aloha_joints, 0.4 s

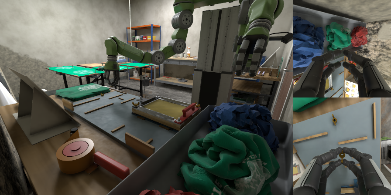R joints 31 11 42 61 130 137 -70, 523 -449 124, 11 -2 -99, -97 20 -11, 0, tips 18 -6 146, 18 8 146, -18 6 146, -18 -8 146. L joints 15 -25 67 96 147 123 -54, 532 276 284, 64 1 -76, 76 -2 64, 3, tips 18 10 147, 18 -9 147, -18 -10 147, -18 9 147. Torso joints 757. Base. Camera 1073 334 356, -71 -62 -33, -65 76 -1
[0.262, -0.430, 1.173, 1.680, 2.557, 2.155, -0.941, 0.03, 0.018, 0.010, 0.147, 0.018, -0.009, 0.147, -0.018, -0.010, 0.147, -0.018, 0.009, 0.147, 0.537, 0.187, 0.734, 1.063, 2.275, 2.397, -1.225, 0.00, 0.018, -0.006, 0.146, 0.018, 0.008, 0.146, -0.018, 0.006, 0.146, -0.018, -0.008, 0.146, 0.757, 0.000, 0.000, 0.000]

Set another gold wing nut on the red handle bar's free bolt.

[0.263, -0.430, 1.173, 1.681, 2.560, 2.155, -0.941, 0.03, 0.018, 0.010, 0.147, 0.018, -0.010, 0.146, -0.018, -0.010, 0.147, -0.018, 0.010, 0.147, 0.274, 0.096, 0.761, 1.174, 2.132, 2.532, -0.825, 0.00, 0.018, 0.006, 0.139, 0.018, -0.011, 0.136, -0.018, -0.013, 0.136, -0.018, 0.010, 0.136, 0.757, 0.000, 0.000, 0.000]
